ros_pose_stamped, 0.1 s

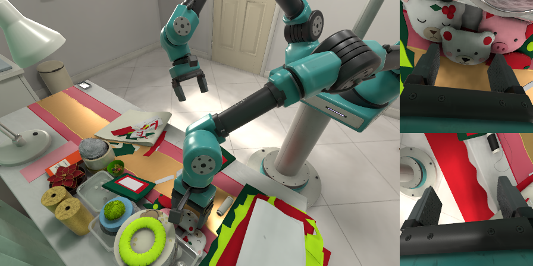R 669 -180 913, 0 56 -83, 100 1 1, 85. L 886 113 780, 28 11 -95, 34 -94 -1, 74. Camera 1001 314 1296, -42 -58 -70, -81 59 0
right_pose: {position: {x: 0.6687, y: -0.1798, z: 0.9127}, orientation: {x: -0.672, y: -0.680, z: -0.208, w: 0.206}}
right_gripper: {position: 0.0851}
left_pose: {position: {x: 0.8862, y: 0.1135, z: 0.7804}, orientation: {x: -0.973, y: -0.171, z: -0.152, w: 0.032}}
left_gripper: {position: 0.0740}

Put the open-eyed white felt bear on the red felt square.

right_pose: {position: {x: 0.6688, y: -0.1798, z: 0.9126}, orientation: {x: -0.673, y: -0.679, z: -0.207, w: 0.206}}
left_pose: {position: {x: 0.8894, y: 0.1150, z: 0.7674}, orientation: {x: -0.973, y: -0.171, z: -0.152, w: 0.032}}
